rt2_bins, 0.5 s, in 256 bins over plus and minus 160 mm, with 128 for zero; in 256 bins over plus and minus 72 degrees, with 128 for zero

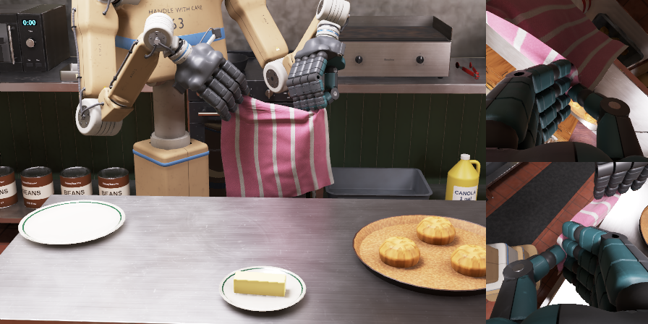R 414 -83 1151, 22 66 -71, 97 -19 13, 0, tips 0 -17 180, 43 3 183, 14 3 183, -14 3 183, -43 3 183. L 561 69 1146, 25 -53 -81, 21 85 -49, 0, tips 0 16 180, 43 -4 184, 14 -4 184, -14 -4 184, -43 -4 184. Camera 1706 -1188 1592, -70 62 -34, 67 75 -1

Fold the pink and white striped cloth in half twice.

0 128 128 128 128 128 128 254 128 128 128 128 128 128 128 128 128 128 128 128 128 128 128 128 128 128 128 128 128 255 128 128 128 128 128 128 128 128 128 128 128 128 128 128 128
